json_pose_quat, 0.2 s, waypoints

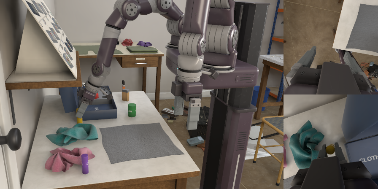R 546 -87 63, 44 -4 -90, -10 -99 -1, 28. L 237 356 222, 0 0 -100, 1 -100 0, 94. Base. Camera 554 1064 574, -23 -91 -35, -97 23 3
{"right": {"position": [0.546, -0.087, 0.063], "rotation": [0.008, 0.973, -0.051, 0.226], "gripper": 0.028}, "left": {"position": [0.237, 0.356, 0.222], "rotation": [0.001, -1.000, -0.005, -0.001], "gripper": 0.094}, "base": [0.000, 0.000, 0.000]}

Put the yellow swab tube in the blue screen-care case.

{"right": {"position": [0.538, -0.087, 0.076], "gripper": 0.025}}
